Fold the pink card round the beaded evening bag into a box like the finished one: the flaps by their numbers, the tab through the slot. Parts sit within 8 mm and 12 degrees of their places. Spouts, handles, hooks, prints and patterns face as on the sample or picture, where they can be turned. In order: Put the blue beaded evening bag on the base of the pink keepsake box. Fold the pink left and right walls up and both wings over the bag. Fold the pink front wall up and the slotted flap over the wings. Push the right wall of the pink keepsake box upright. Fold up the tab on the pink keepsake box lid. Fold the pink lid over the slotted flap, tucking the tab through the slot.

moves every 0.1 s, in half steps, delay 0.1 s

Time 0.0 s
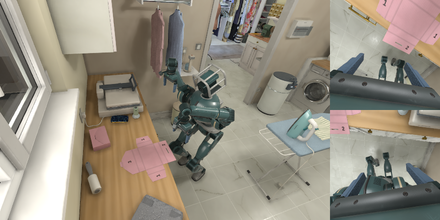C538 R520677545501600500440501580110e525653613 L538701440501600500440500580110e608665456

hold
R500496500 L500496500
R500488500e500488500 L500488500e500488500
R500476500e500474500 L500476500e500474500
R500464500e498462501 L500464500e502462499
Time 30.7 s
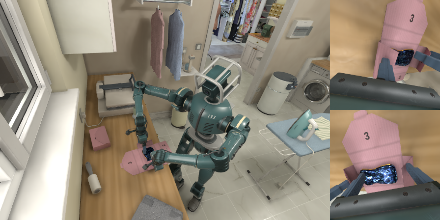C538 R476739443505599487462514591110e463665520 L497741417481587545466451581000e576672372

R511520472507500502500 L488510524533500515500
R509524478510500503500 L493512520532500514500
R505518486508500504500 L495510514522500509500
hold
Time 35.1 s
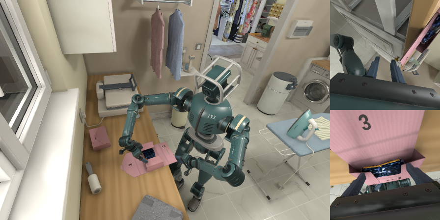C538 R480745434549585521459501591110e464674492 L541762444441557557443420521030e591676362

L504408502
L486412498497502500500
L447442499492504499500
L411472504486508498500
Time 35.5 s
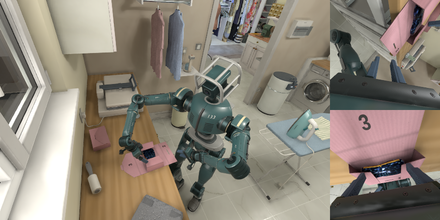C538 R480745434549585521459501591110e464674492 L540745444441558556443421523030e590657365

L390494506483510497500
L390502502480508497500
L392514492480508497500
L403528487480508497500
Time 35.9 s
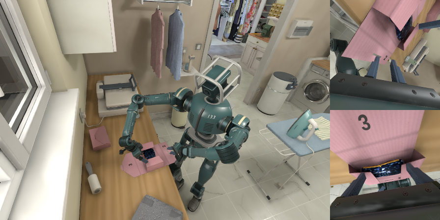C538 R480745434549585521459501591110e464674492 L521744445445565552443425534030e578651375

L439536488
L478536494496502501500
R504502495 L499524496
R505504489 L502510499
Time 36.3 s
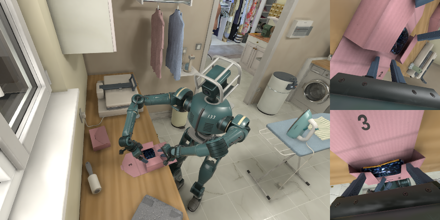C538 R480745434549585521459501591110e464674492 L508750443448570549444429543030e570654381

R507506485
R507506485 L502508499
hold
hold
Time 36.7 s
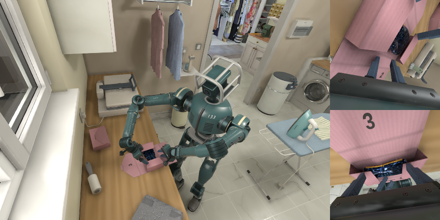C538 R481745431549585521459501591110e465674490 L508750443448570548445429543029e570655381

hold
R500504497505500504500
R502508496509500506500
hold
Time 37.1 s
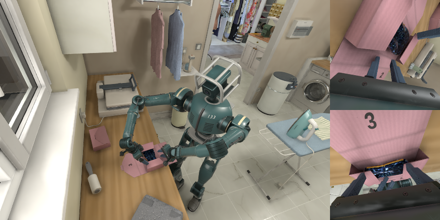C538 R481746431547585523459498591110e465674487 L508750443448570548445429543029e570655381

hold
R500500500496500498500
R498498501491500494500 L502506499
R498498501 L502490499
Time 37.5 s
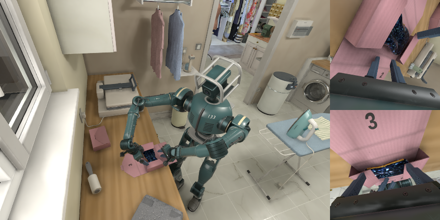C538 R481746430547585523459497591110e465674487 L508750443448570548445429543029e570655381

L509474498502498499500
R500500500 L544464505508496501500
L584468510514492502500
L606484506520490503500
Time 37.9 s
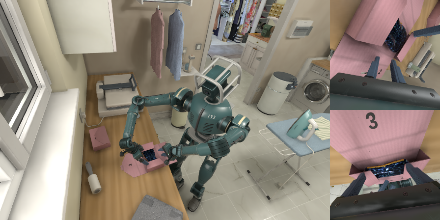C538 R481746430549585521459501591110e465675489 L511746443447569549444428541030e573651379

L612498497521490505500
L613510492521490505500e586560424
L605520490520490503500
L571556495
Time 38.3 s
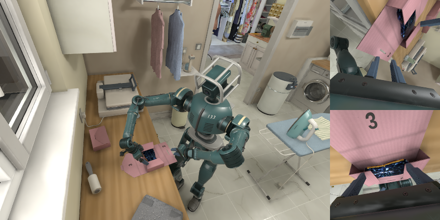C538 R481745430549585521459501591110e465675489 L537745443441559554443421524030e592660364

L533590501e517604480
L502596499
L485576493
L476540488
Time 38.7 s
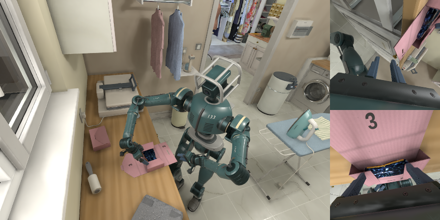C538 R481746431549585521459501591110e465675489 L543759443440557556443420520030e594676361

L472512486
L480498490
L492498496
hold
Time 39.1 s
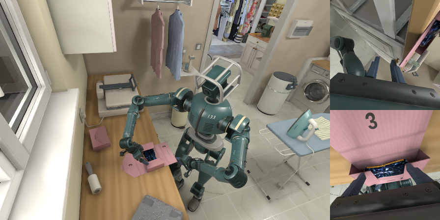C538 R481745431549585521459501591110e465675489 L538764440440557556443420521030e594680361

hold
R500502503 L498482497
R498502504 L495462496502500499500
R498500504 L490444493503498498500
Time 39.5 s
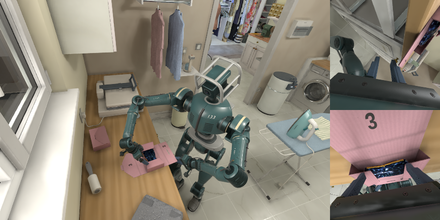C538 R481745431548585521459501591110e465675490 L538760440440557556443420520030e595676361

L484436492505496496500
L473428487508492491500
L465428486513490488500
L451432481515488484500
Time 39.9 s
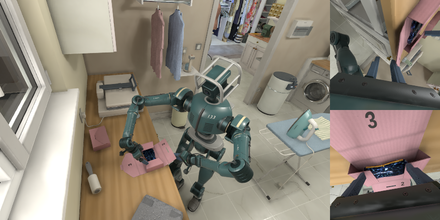C538 R481745431548585521459501591110e465675490 L534748438441558556439422515030e596667361

L443444477517486480500
L439456475516484478500
L442468475516486478500
L445484476516486478500
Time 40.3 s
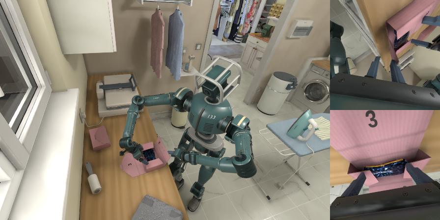C538 R481745431548585521459501591110e465675490 L523737434443560557427431499030e598659361

L448500476516486478500
L453514480515484477500
L462522486513484478500
L473528490513484478500
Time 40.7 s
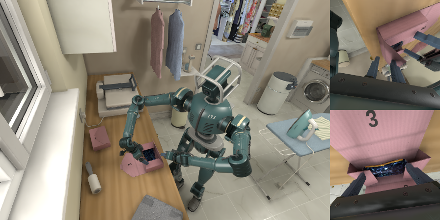C538 R481745431548585521459501591110e465675490 L513737430447562558418445484030e594660363

L482532493513484478500
R502502499 L490530497511486482500
R504502495 L497528500509490486500
L499526498506494491500
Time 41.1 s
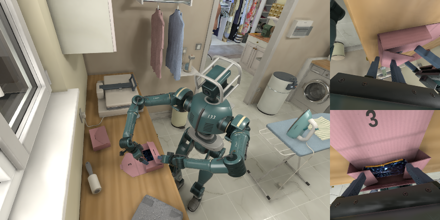C538 R481745431548585521459501591110e465675490 L509742429450564559414458472030e589663364

L499528498
hold
L502516499
hold
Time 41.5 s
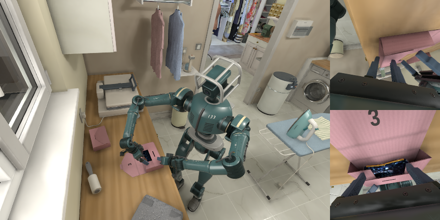C538 R481745431548585521459501591110e465675489 L509744428450563559413461469030e588666364

hold
R499486498
R498472501500502500500
R489470513496510508500
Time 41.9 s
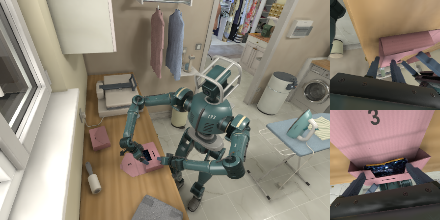C538 R481743430548585521459501591110e465674489 L509744428450563559414460469030e589666364

R482478526493520518500
R475484533491526522500
R474490536491526522500
R471494539493526520500e496476572
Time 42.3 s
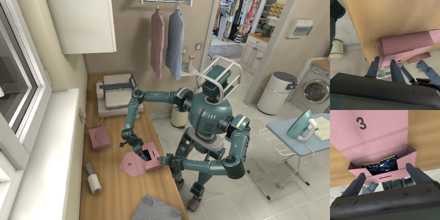C538 R477739437538592508474502597110e463669504 L509744428450563559414460469030e589666364

R471496539493526520500
R471500539491526522500
R474506539491526522500
R474514536491526522500
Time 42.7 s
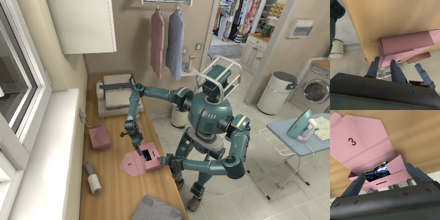C538 R472738445524597497493505600110e463666519 L509744428450563559414460469030e589666364

R475524531491526522500
R480536520491524522500
R486542508493524520500
R493530500
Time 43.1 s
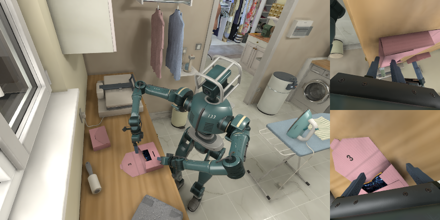C538 R468744450509599488507511599110e464667527 L509744428450563559414460469030e589666364

R497512500498506504500
hold
hold
hold
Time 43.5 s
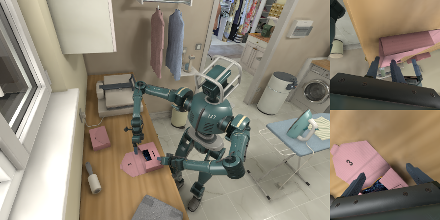C538 R468746450505599486512513598110e464668529 L509744428450563559414460469030e589666364

hold
R496502498
hold
hold
R499502498
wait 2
R505502479500498500500
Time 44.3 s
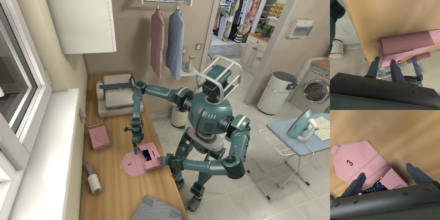C538 R468746450505599487512513598110e464668528 L509744428450563559414460469030e589666364

R510502460500496500500
R513502453
R512502462e495490456
R512502469
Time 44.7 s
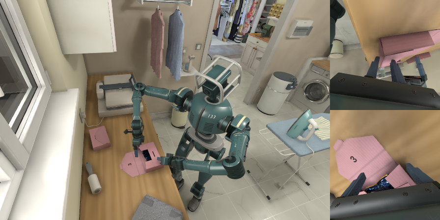C538 R470746444505599487510513599110e463668522 L509744428450563559414460469030e589666364

R510502473
hold
R500500497
R488492521500504500500
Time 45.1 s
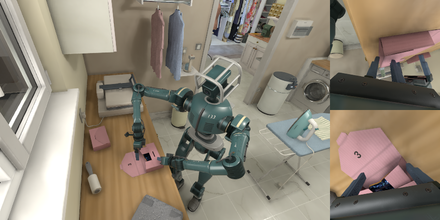C538 R472747439505599487510513599110e463667516 L509744428450563559414460469030e589666364

R478486538502508499500
R482488533
hold
R498502501
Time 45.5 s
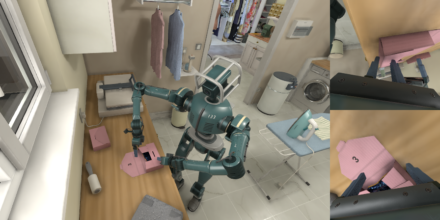C538 R469745444505599487513512598110e463667522 L509744428450563559414460469030e589666364

hold
R497502500
hold
R518504507
R553508521
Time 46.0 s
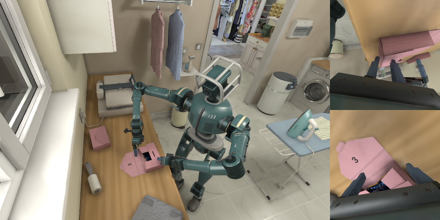C538 R469745445505599487513512598110e463667523 L509744428450563559414460469030e589666364

R571514532
R568524532
R545524527
R515514524
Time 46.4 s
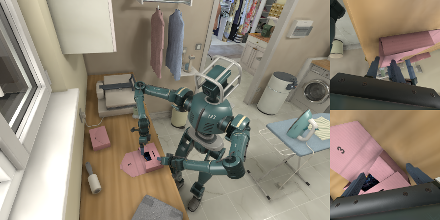C538 R483748451505599487513512598110e464669527 L509744428450563559414460469030e589666364

R497504520
R492502513
R494484502499504498500
R496454488500514497500e502478499
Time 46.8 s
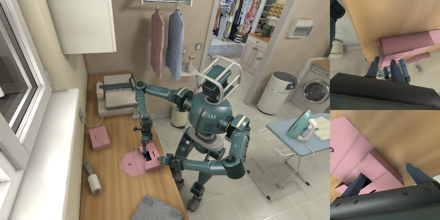C538 R483749454505599487513512598110e465669531 L509744428450563559414460469030e589666364

R483444473503524498500
R456464460504532499500
R436490453506536498460
R429502448506538498460
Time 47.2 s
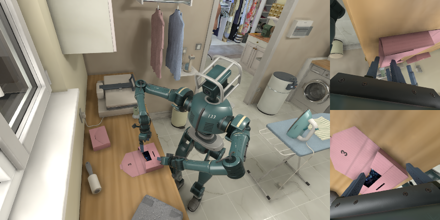C538 R477740448504599488531510594110e464665525 L509744428450563559414460469030e589666364

R433504445504538499460
R434506444504538499460e495492436
R436508443504538499460
R436508443506538501460
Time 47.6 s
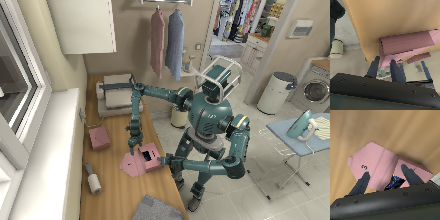C538 R465741439502600491553506584081e463664515 L509744428450563559414460469030e589666364

R436512443506538501460
R439512443504536499460
R439516443504536499460
R439520443506538501460
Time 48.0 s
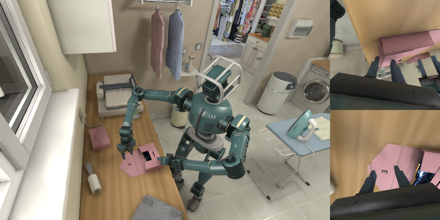C538 R450743426501600495576502565040e464667496 L509744428450563559414460469030e589666364

R443528445506538501465
R446540450506538501500
R461538464503530500500
R480522483
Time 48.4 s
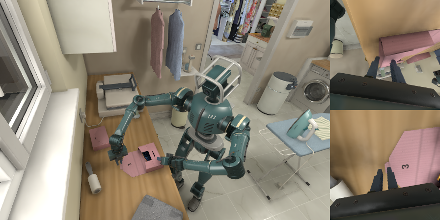C538 R440748416501600499590500544009e467672483 L509744428450563559414460469030e589666364

R492506496
hold
hold
R501508502
